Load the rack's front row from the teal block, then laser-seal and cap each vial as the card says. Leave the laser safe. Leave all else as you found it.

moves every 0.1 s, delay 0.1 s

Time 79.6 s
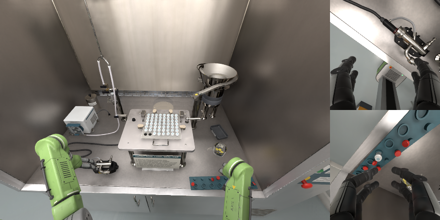C541 R588688327529591531428499569029t518478647i518523646m482522646r482477646e545654238 L390676325500600500582499557126t518574647i518426647m482426647r482574647e433629263 E500541

R503508497500501499500
hold
hold
hold
R501508498
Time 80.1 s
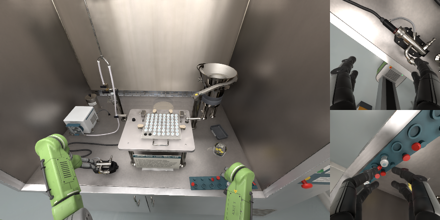C541 R590693325530591530429500570029t518478646i518523646m482522646r482477646e544654236 L390676325500600500582500557126t518574647i518426647m482426647r482574647e433629263 E500541

R501516498500501500500
R501514499
R500507499
R500503499
hold
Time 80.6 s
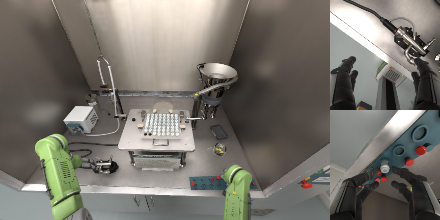C541 R590698324530591530430500571029t518478646i518523646m482522646r482477646e544654235 L390676325500600500582500557126t518574647i518426647m482426647r482574647e433629263 E500541

hold
hold
Rt500505500i500495500m500495500r500505500
Rt500511500i500489500m500490500r500510500
Rt500508500i500491500m500492500r500508500
Rt500503499i500494499m500495499r500505499
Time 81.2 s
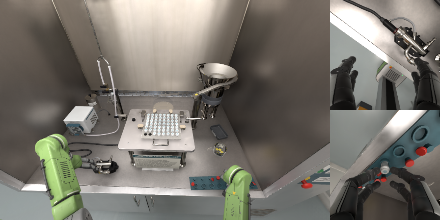C541 R590699324530591530430500571016t518485647i518517647m482515646r482484646e544654235 L390676325500600500582500557126t518574647i518426647m482426647r482574647e433629263 E500541

Rt500502499i500496498m500497499r500503499
Rt500505498i500493497m500495498r500505498
Ri500494498m500496499r500504499
hold
R500497499
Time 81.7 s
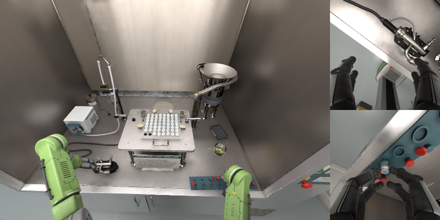C541 R590699324530591530430500571015t518485647i518516647m482510645r482490645e544654235 L390676325500600500582500557126t518574647i518426647m482426647r482574647e433629263 E500541

R500492499
R498479500
R494462502
R484454505
R471458510
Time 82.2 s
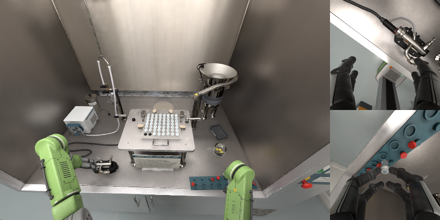C541 R587684326530591530430500571015t518485647i518516647m482510645r482490645e545653238 L390676325500600500582500557126t518574647i518426647m482426647r482574647e433629263 E500541

R463464513
R461466514
R460465515
R459465515
R459465514
